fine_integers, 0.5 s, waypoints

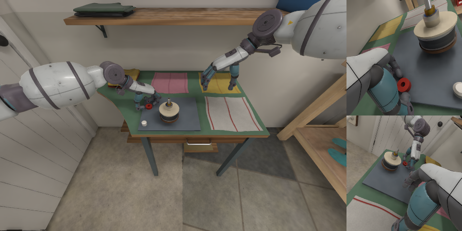R 744 -207 896, -1 0 -100, 9 100 0, 96, tips 21 -1 153, 34 116 155, 9 116 155. L 755 135 754, -4 -2 -100, -49 87 0, 28, tips 24 -25 133, 25 -92 136, 9 -54 93. Base. Head 0 48. Camera 254 0 1237, 67 0 -74, 0 -100 0
74445,-20731,89614,-1394,-31301,67,9616,2121,-67,15322,3379,11569,15493,887,11609,15468,75468,13537,75419,7831,-29978,154,2788,2390,-2481,13315,2476,-9177,13550,853,-5440,9276,0,0,0,10,8381

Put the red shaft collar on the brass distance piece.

74445,-20737,89611,-1395,-31300,66,9636,2128,-56,15326,3370,11556,15484,880,11696,15468,75466,13535,75261,7839,-29976,158,2048,2390,-2981,13315,2477,-8629,13549,854,-5442,9289,10,-11,0,-10,8378
